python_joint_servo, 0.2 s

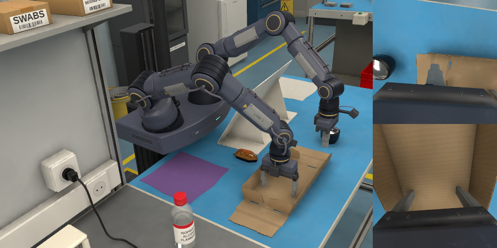R joints -3 68 9 80 -44 44 -51, 534 -87 15, 0 0 -100, 100 4 0, 99. L joints -5 61 -4 70 -21 52 18, 593 168 84, 0 0 -100, 5 -100 0, 0. Torso joints 587. Base. Camera 1032 -1103 880, -59 66 -47, 77 63 -8
right.servo_j([-0.049, 1.181, 0.162, 1.404, -0.762, 0.760, -0.883])
right.gripper.move(0.099)
left.servo_j([-0.081, 1.068, -0.073, 1.214, -0.364, 0.913, 0.322])
left.gripper.move(0.000)
torso.move(0.587)
base.move(0.000, 0.000, 0.000)

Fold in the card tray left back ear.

right.servo_j([-0.045, 1.204, 0.152, 1.401, -0.770, 0.739, -0.879])
right.gripper.move(0.100)
left.servo_j([-0.063, 1.139, -0.063, 1.064, -0.355, 0.983, 0.285])
torso.move(0.586)
